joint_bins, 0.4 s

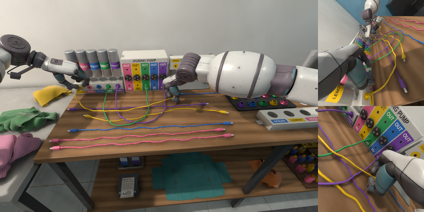R joints 121 41 -92 94 57 -58 37, 884 -127 802, 7 -13 -99, 92 40 1, 6, tips 24 40 133, 26 78 136, 9 55 93. L joints 119 53 -80 71 130 -64 -81, 891 312 892, 27 -20 -94, -7 97 -23, 5, tips 24 -41 134, 26 -76 136, 8 -55 93. Torso joints 287. Base. Head -5 38. Camera 261 -7 1248, 78 -6 -62, -8 -100 0

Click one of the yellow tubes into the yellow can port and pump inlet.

128 128 128 128 128 128 128 0 128 132 128 129 124 128 128 128 128 128 128 128 128 128 128 128 10 128 128 128 128 128 128 128 128 128 128 128 128 128 128 128
